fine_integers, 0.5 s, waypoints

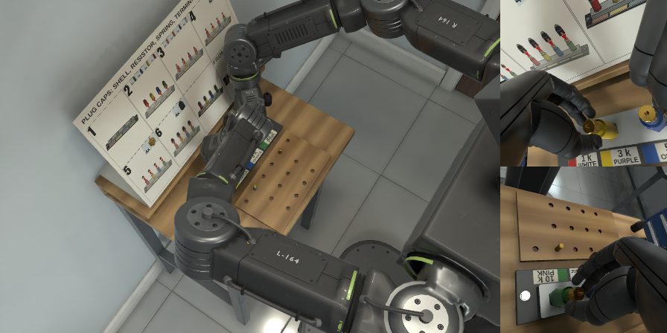R 531 -89 84, 14 -13 -98, -73 66 -19, 17, tips 13 24 105, 20 54 106, 5 54 105, -8 34 55, -18 32 50. L 531 31 84, -18 -8 -98, -90 -38 19, 18, tips 12 -24 105, 20 -54 106, 6 -54 106, -8 -34 55, -18 -33 50. Base. Camera 187 399 1189, 24 -32 -92, -83 -56 -2
53082,-8889,8385,-12405,27917,-2664,1734,1260,2402,10487,1986,5409,10587,497,5382,10537,-795,3380,5546,-1822,3241,4958,53113,3126,8391,24748,-16446,-1523,1759,1234,-2403,10491,2036,-5435,10569,579,-5410,10587,-837,-3403,5537,-1805,-3253,4967,0,0,0

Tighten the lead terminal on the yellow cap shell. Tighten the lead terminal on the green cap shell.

53116,-8943,8369,-12438,27893,-2763,776,1260,2952,10487,1986,4759,10587,497,4932,10537,-798,3410,5511,-1811,3242,4969,53109,3126,8356,24782,-16419,-1569,708,1234,-3053,10491,2036,-4885,10569,529,-4860,10587,-839,-3404,5549,-1800,-3266,4946,7,2,-5
